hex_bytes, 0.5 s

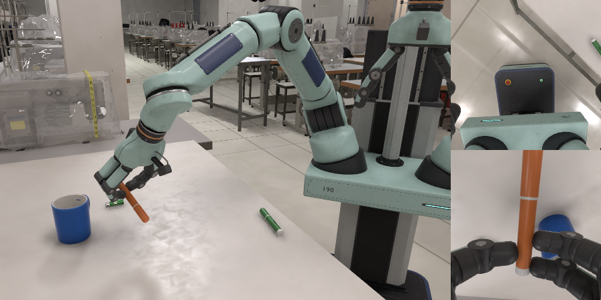R -236 382 782, -45 86 24, -61 -10 -78, 11, tips 0 -19 159, 15 15 160, -15 14 160. L 376 159 749, 0 100 0, -94 0 35, 152, tips 0 92 177, 15 -91 178, -15 -91 178. Camera 505, 0 33 94, 100 -1 0

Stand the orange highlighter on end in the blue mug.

4D79097697373BD812FFF800800800800800800800800800800800800800800800000800800800800800800800800800
